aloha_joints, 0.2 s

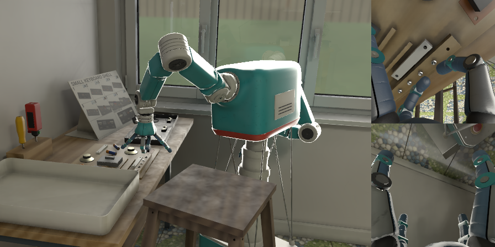R joints -31 6 -16 132 0 -98 0, 152 -253 553, -2 2 -100, 99 13 -2, 126, tips 0 -73 123, 72 0 123, 0 72 123, -72 0 123. L joints 45 127 -75 139 -87 47 -33, 224 481 779, 1 -1 -100, 51 -86 1, 17, tips 0 15 112, 95 0 110, 0 -15 111, -96 0 108. Torso joints 312. Base. Camera -731 1392 1291, 61 -74 -29, -76 -64 3
[0.786, 2.213, -1.307, 2.422, -1.517, 0.828, -0.577, 0.13, 0.000, 0.015, 0.112, 0.095, 0.000, 0.110, 0.000, -0.015, 0.111, -0.096, 0.000, 0.108, -0.544, 0.105, -0.280, 2.312, 0.004, -1.705, 0.007, 1.00, 0.000, -0.073, 0.123, 0.072, 0.000, 0.123, 0.000, 0.072, 0.123, -0.072, 0.000, 0.123, 0.312, 0.000, 0.000, 0.000]

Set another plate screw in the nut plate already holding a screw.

[0.760, 2.174, -1.321, 2.418, -1.580, 0.804, -0.530, 0.14, 0.000, 0.015, 0.112, 0.097, 0.000, 0.108, 0.000, -0.015, 0.111, -0.096, 0.000, 0.108, -0.544, 0.106, -0.280, 2.312, 0.005, -1.704, 0.007, 1.00, 0.000, -0.073, 0.123, 0.072, 0.000, 0.123, 0.000, 0.072, 0.123, -0.072, 0.000, 0.123, 0.312, 0.000, 0.000, 0.000]
